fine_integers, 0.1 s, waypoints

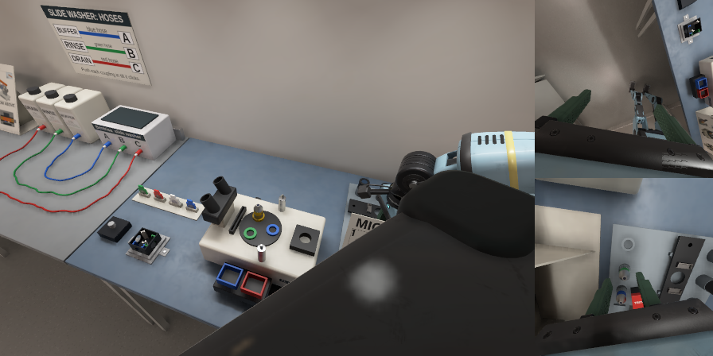R 250 -496 104, 0 1 -100, 85 -52 -1, 42. L 348 326 405, 0 -1 -100, 0 -100 1, 110. Base. Head -32 44. Camera 100 -44 654, 61 -38 -69, -53 -85 0
25000,-49626,10366,-27296,-15331,-79,4187,34823,32644,40473,31358,-48,20,11000,0,0,0,-5591,7681

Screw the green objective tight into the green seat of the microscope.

24249,-50452,9066,-27260,-15404,-70,4187,34843,32648,40457,31362,-50,20,11000,-24,7,2,-5613,7696
